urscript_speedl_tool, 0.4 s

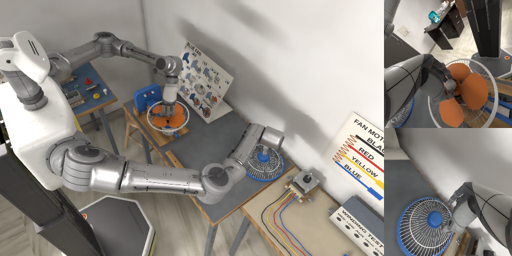R 369 1026 726, 0 100 0, 54 0 84, 36, tips 13 15 134, 17 86 135, 7 47 80, -11 43 71. L -107 978 912, -1 100 1, 8 -1 100, 29, tips 15 -28 134, 25 -73 136, 7 -73 135, -11 -67 131. Base. Camera 1959, 1 77 63, 100 -1 0

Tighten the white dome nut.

speedl(in_tool([0.000, 0.000, 0.000, 0.00, 0.00, 0.00]), a=5) # right
rq_move(167) # right
set_thumb([0.000, 0.000, 0.000]) # right
set_index([0.000, 0.000, 0.000]) # right
set_middle([0.000, 0.000, 0.000]) # right
set_ring([0.000, 0.000, 0.000]) # right
speedl(in_tool([0.000, 0.003, 0.003, -0.01, 0.00, -2.02]), a=5) # left
rq_move(168) # left
set_thumb([0.000, 0.002, 0.003]) # left
set_index([0.000, -0.004, 0.000]) # left
set_middle([0.000, -0.003, 0.000]) # left
set_ring([0.000, -0.018, 0.000]) # left
set_base([0.000, 0.000, 0.000])
